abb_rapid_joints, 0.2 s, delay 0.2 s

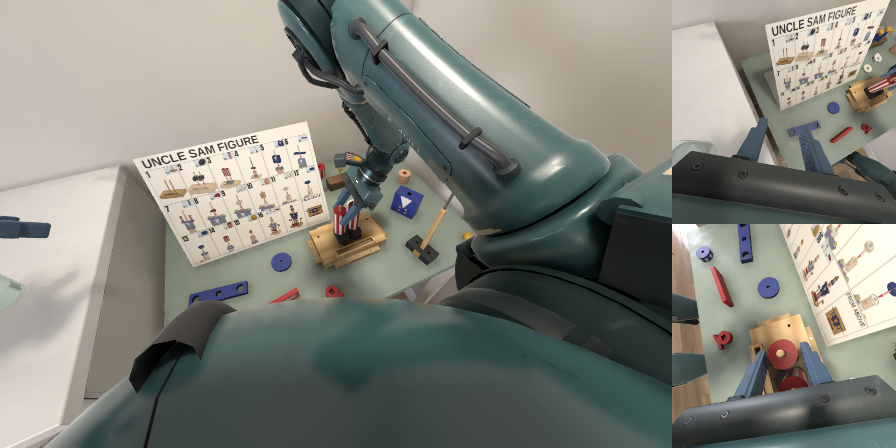R joints 113 -13 146 105 88 68 -162, 432 -236 124, 9 52 -85, 99 -17 0, 45. L joints 109 74 -97 118 -82 63 4, 466 253 332, 43 -37 -82, -65 -76 0, 45. Torso joints 393. Base. Head -29 52. Camera 96 -36 574, 54 -30 -78, -48 -88 0
T_ROB_R: MoveAbsJ [113.2,-13.2,145.7,105.4,88.3,67.9,-161.9], vmax, fine, tool0;
T_ROB_R: g_MoveTo 44.9;
T_ROB_L: MoveAbsJ [109.2,74.1,-96.8,117.8,-82.3,63.4,4.2], vmax, fine, tool0;
T_ROB_L: g_MoveTo 44.6;
Set_torso [392.6];
Set_base [0.0,0.0,0.0];
Set_head [-28.7,51.6];

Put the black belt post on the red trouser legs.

T_ROB_R: MoveAbsJ [118.8,-13.0,141.7,109.0,83.4,71.9,-161.7], vmax, fine, tool0;
T_ROB_L: MoveAbsJ [109.2,74.2,-96.8,117.9,-82.3,63.4,4.2], vmax, fine, tool0;
Set_base [0.0,-0.1,0.0];
